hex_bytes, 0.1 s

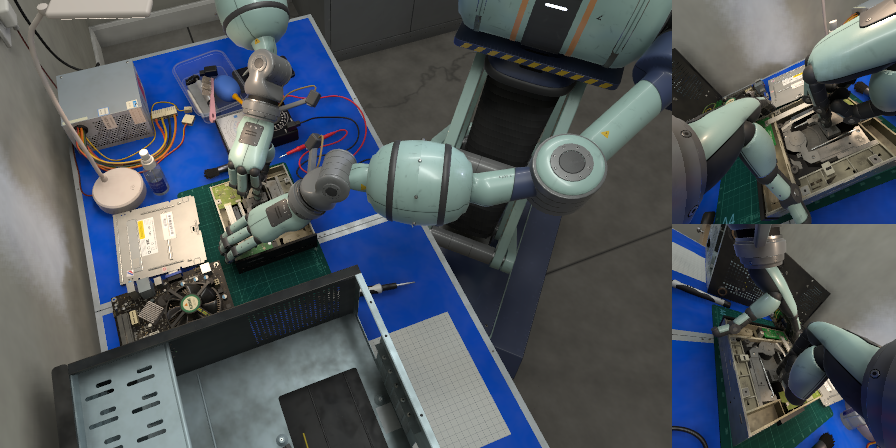R -145 807 555, -8 97 -25, -30 -26 -92, 0, tips 21 44 80, 17 48 125, 6 43 74, -10 40 66. L -118 826 485, -8 98 20, 92 0 38, 96, tips 15 37 106, 21 -130 107, 4 -130 108, -13 -131 105. Camera 855, 0 85 52, 100 0 0

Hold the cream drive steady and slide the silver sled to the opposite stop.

7FF7FC80E800800800FFF8008008008008008008008008008008008007FD8018188008008000008008008008018358287FF81B8227FF81E81C
